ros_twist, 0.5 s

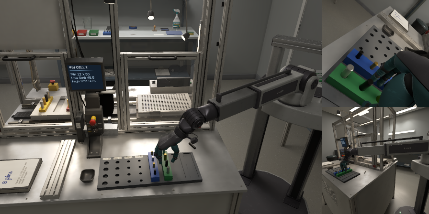R 777 -325 955, 2 2 -100, 69 -72 0, 39, tips 15 20 122, 21 74 123, 4 74 123, -12 75 119, -28 77 107. Base. Camera 1513 172 1718, -71 -51 -49, -60 80 2

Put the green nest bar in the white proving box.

twist: {linear: {x: 0.000, y: 0.000, z: -0.037}, angular: {x: 0.00, y: 0.00, z: 0.00}}
gripper: {position: 0.015}
thumb: {thumb_x: 0.004, thumb_y: 0.045, thumb_z: -0.014}
index: {index_x: -0.002, index_y: -0.031, index_z: -0.005}
middle: {middle_x: 0.000, middle_y: -0.017, middle_z: -0.004}
ring: {ring_x: 0.000, ring_y: -0.025, ring_z: -0.002}
little: {little_x: 0.000, little_y: -0.023, little_z: 0.000}
cmd_vel: {linear: {x: 0.000, y: 0.000}, angular: {z: 0.000}}
